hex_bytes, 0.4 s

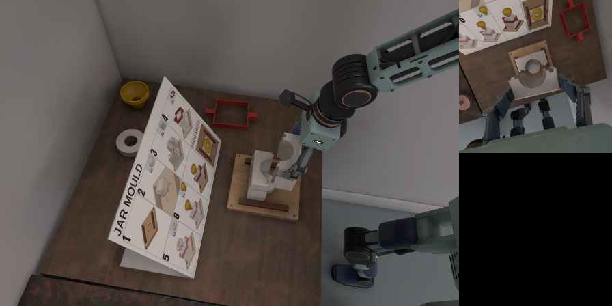R 181 678 406, -14 99 9, 20 -6 98, 103. Base. Camera 893, 4 86 51, 100 -4 0

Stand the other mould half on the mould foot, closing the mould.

7537F4B3781180977351F800800800
